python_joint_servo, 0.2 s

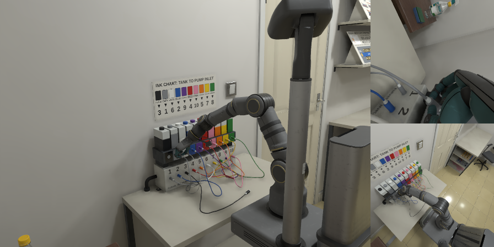R joints 5 26 11 94 46 38 -120, 577 123 181, 45 -6 -89, 13 99 0, 0, tips 10 30 89, 16 48 93, 5 38 53. Torso joints 531. Base. Camera -465 825 696, 79 -56 -26, -59 -81 -5
arm.servo_j([0.091, 0.447, 0.194, 1.633, 0.811, 0.666, -2.088])
arm.gripper.move(0.000)
arm.move_thumb(0.010, 0.030, 0.089)
arm.move_index(0.016, 0.048, 0.093)
arm.move_middle(0.005, 0.038, 0.053)
torso.move(0.531)
base.move(0.000, 0.000, 0.000)

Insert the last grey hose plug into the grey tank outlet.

arm.servo_j([0.076, 0.478, 0.181, 1.585, 0.786, 0.673, -2.054])
arm.move_thumb(0.016, 0.040, 0.084)
arm.move_index(0.018, 0.035, 0.085)
arm.move_middle(0.005, 0.039, 0.051)
